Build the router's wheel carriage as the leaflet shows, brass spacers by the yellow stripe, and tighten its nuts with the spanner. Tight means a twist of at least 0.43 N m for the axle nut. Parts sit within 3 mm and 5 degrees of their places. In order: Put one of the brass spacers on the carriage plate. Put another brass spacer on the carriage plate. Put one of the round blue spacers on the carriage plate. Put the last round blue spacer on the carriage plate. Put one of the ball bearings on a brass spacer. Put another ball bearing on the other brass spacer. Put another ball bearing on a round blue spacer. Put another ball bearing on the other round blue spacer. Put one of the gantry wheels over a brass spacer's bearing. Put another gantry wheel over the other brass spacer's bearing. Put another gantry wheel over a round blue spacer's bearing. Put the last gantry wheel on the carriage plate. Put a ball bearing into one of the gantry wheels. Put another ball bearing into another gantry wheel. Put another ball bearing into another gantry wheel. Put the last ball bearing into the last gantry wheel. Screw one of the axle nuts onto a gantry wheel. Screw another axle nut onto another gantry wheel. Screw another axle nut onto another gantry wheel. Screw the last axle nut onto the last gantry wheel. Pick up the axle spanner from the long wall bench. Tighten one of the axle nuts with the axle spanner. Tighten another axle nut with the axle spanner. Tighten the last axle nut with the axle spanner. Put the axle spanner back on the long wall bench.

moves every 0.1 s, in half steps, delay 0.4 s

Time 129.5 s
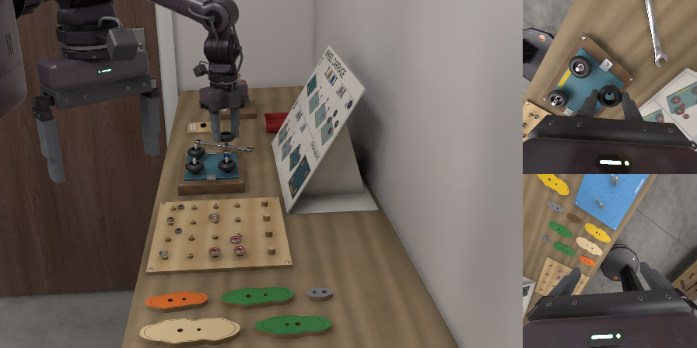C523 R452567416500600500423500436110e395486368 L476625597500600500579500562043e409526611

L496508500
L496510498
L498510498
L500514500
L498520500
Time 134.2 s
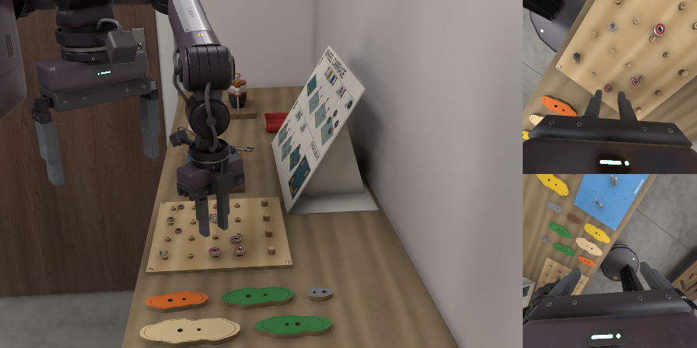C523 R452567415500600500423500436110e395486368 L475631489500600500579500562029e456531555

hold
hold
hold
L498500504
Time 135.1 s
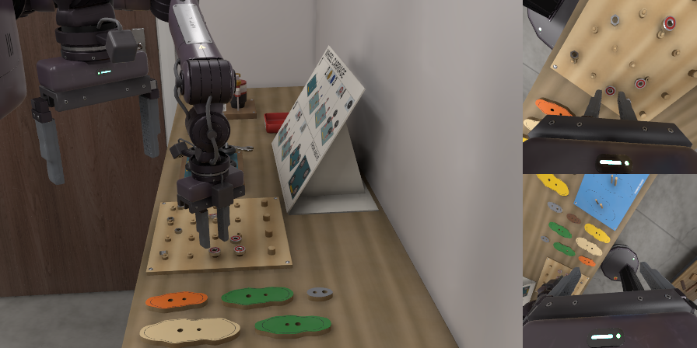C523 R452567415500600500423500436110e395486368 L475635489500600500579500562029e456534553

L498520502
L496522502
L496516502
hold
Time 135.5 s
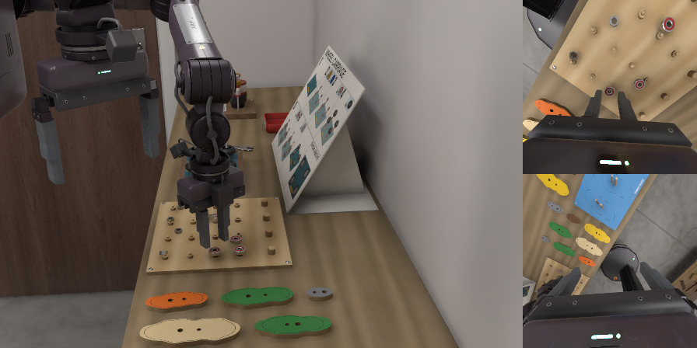C523 R452567415500600500423500436110e395486368 L475636490500600500579500562029e456534553

hold
L500498502500500500485
hold
hold
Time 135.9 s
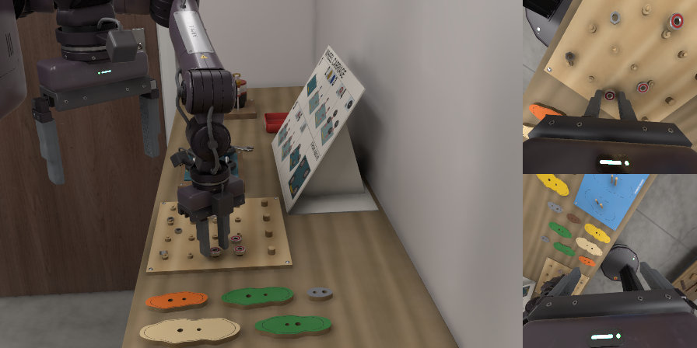C523 R452567415500600500423500436110e395486368 L475640490500600500579500562029e456537553

hold
hold
hold
hold
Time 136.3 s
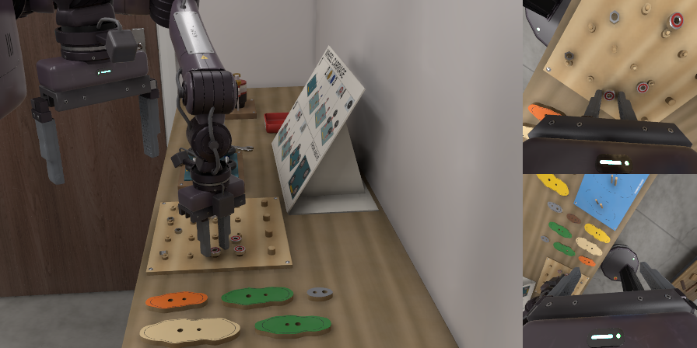C523 R452567415500600500423500436110e395486368 L475640490500600500579500562029e456537552

hold
L496472502
L496446504
L495430518e498458526
L491426537e495454540
L487436565e485462567
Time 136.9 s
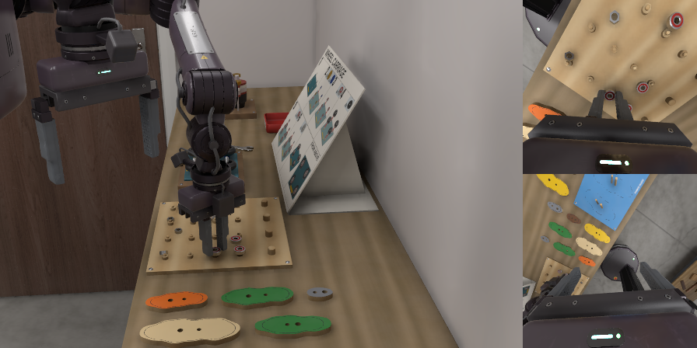C523 R452567415500600500423500436110e395486368 L475640490500600500579500562020e456537552

L482456587e474472582
L479478604e463482595
L476492614e453488596
L476498616
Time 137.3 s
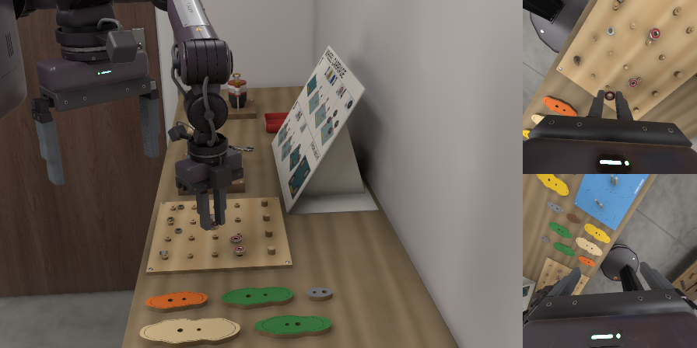C523 R452567415500600500423500436110e395486368 L474626493500600500579500562020e455528559

L476498614
L476500614
L476500614
L476500614
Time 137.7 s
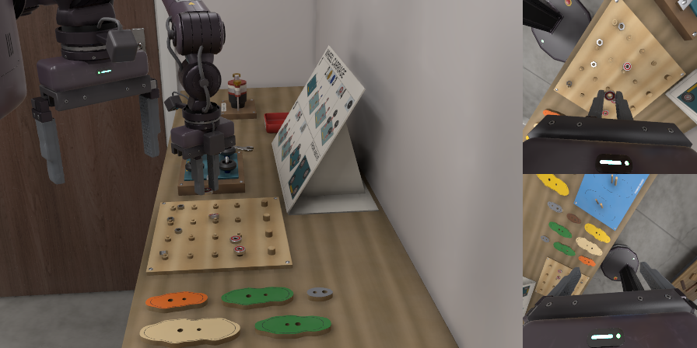C523 R452567415500600500423500436110e395486368 L470620515500600500579500562020e447524579

L476500612
L477500608
L479502600
L482508583
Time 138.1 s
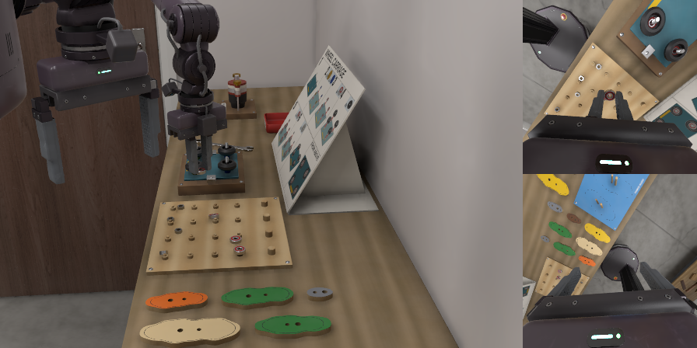C523 R452567416500600500423500436110e395486368 L465620540500600500579500562020e430524599

L486514563
L493518539
L495516516
L498508502
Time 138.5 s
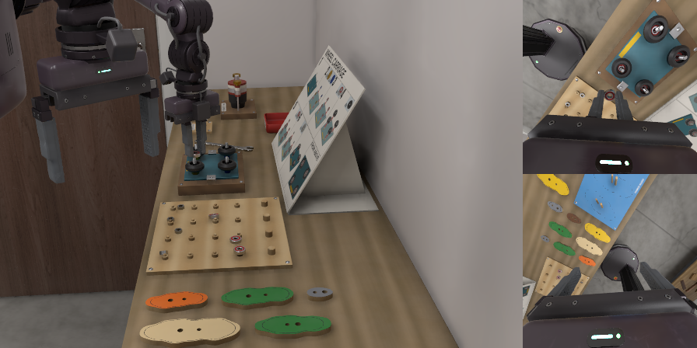C523 R452567416500600500423500436110e395486368 L461620564500600500579500562020e410526611

L498502498
hold
hold
hold
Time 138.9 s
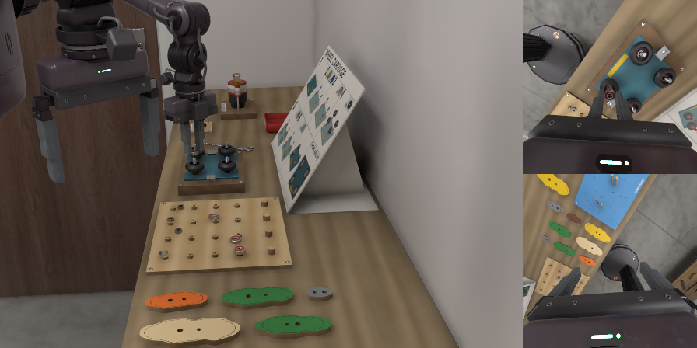C523 R452567416500600500423500436110e395486368 L459624573500600500579500562020e403527613

hold
L498498496
hold
hold
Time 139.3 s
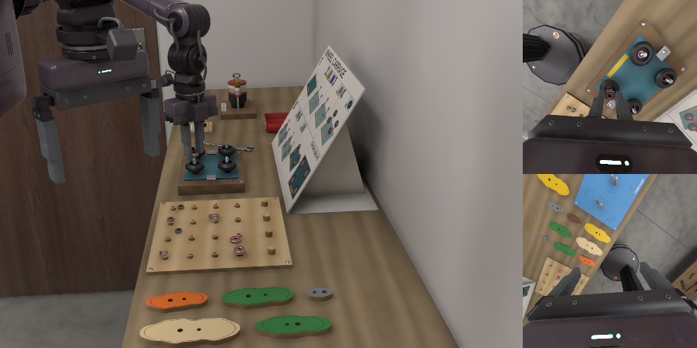C523 R452567416500600500423500436110e395486368 L459625573500600500579500562020e404528613

hold
L498504498
L500508498
L500510500
L498510500
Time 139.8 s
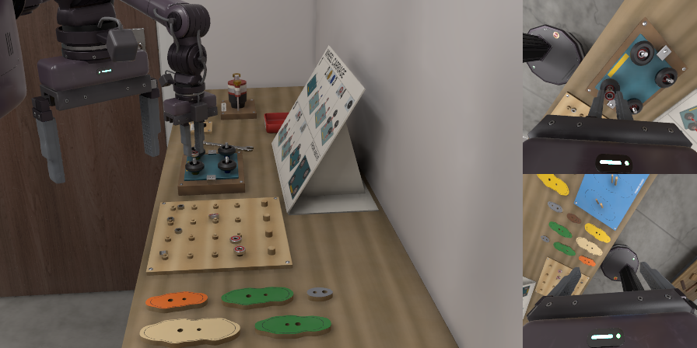C523 R452567416500600500423500436110e395486368 L459624573500600500579500562020e404528613

L498512498
L498516498e512496497
L498514498
L498510500
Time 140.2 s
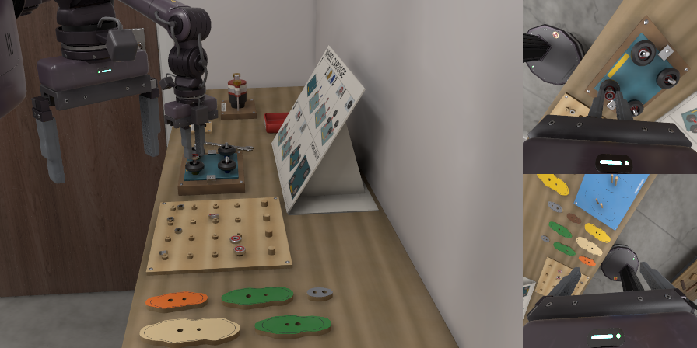C523 R452567416500600500423500436110e395486368 L459627573500600500579500562020e405528613

hold
hold
hold
L498498498500500500510
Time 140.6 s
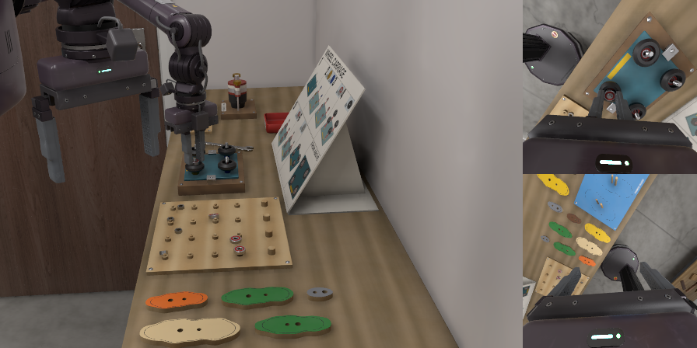C523 R452567416500600500423500436110e395485368 L459630573500600500579500562020e406527612

L498498498500500500508
hold
hold
hold
hold
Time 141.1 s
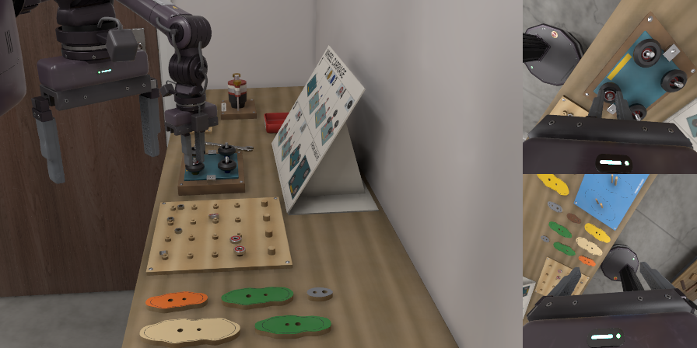C523 R452567416500600500423500436110e395485368 L459630573500600500579500562020e406528612

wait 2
L498480498
L501464492500502500500
L508464469500508500500
L514472441500514500500
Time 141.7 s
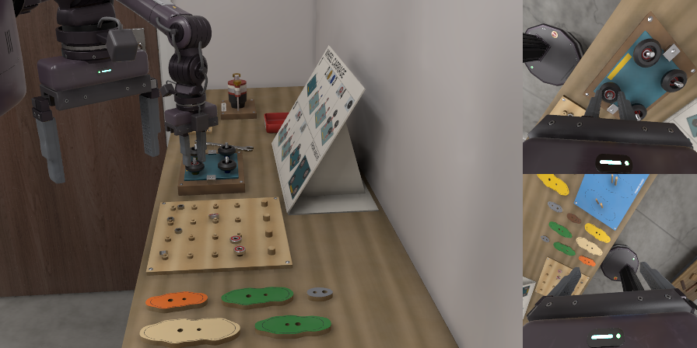C523 R452567416500600500423500436110e395485368 L459630573500600500579500562028e406528612

Re502498502 L520482416500518500500e574486469
L527490400500522500500e589486456
L529496396500522500500e596488441
L527500396500522500500
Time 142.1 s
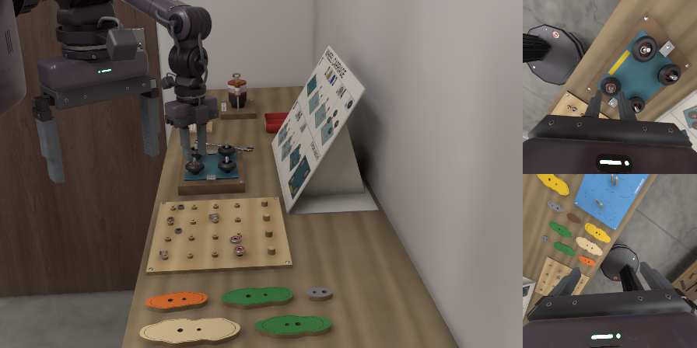C523 R452567416500600500423500436110e395485368 L460625570500600500580500560028e407527612

L527508398500522498500
L523520404500522500500
L517536427500520500500
L512548449498516500500
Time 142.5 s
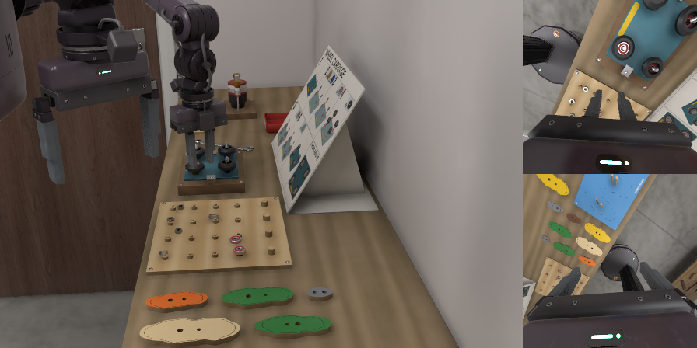C523 R452568416500600500423500436110e395487369 L466623550500600500588500547028e424524603

L506546476498512498500
L502536494500506498500
L498520500
hold
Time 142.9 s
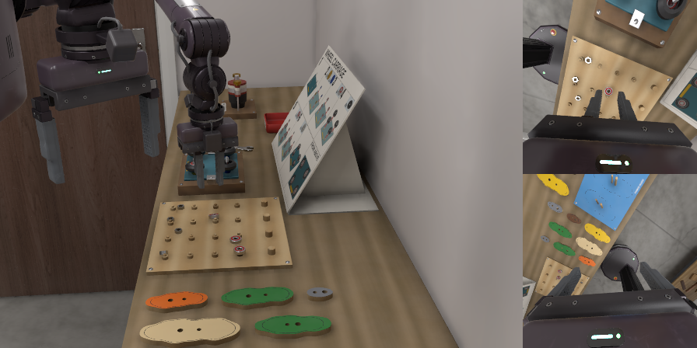C523 R452567415500600500423500436110e395487369 L471627529500600501595500532028e441526588

hold
hold
hold
hold
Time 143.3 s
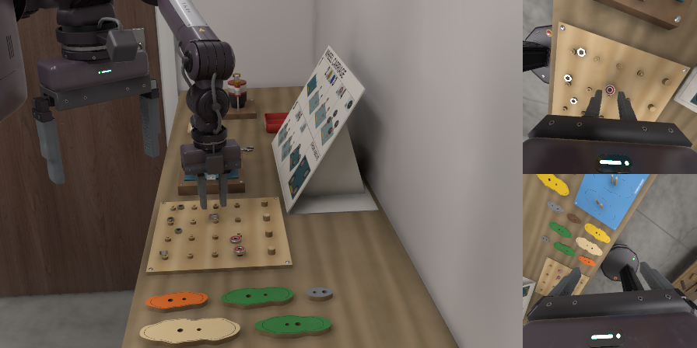C523 R452567416500600500423500436110e394487369 L472635526500600500596500526028e444530584

L498498504
hold
L498500502500502500500
L498500500
hold
L498500500
